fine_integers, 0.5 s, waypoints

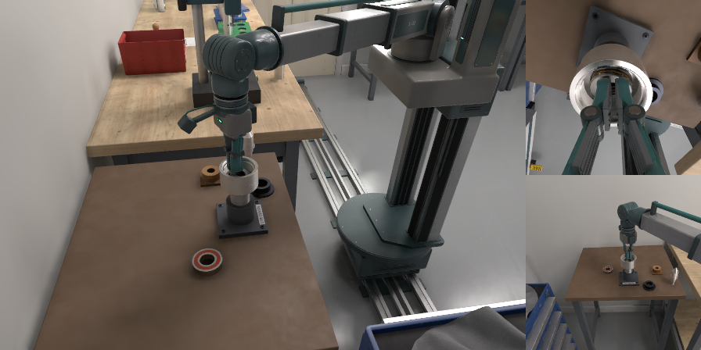R 708 553 160, 0 0 -100, 39 -92 0, 4. Camera 753 1239 628, -12 -80 -59, -99 15 0
70804,55349,16002,30791,6201,-51,392

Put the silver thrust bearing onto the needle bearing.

71113,55417,15327,30796,6200,-36,697
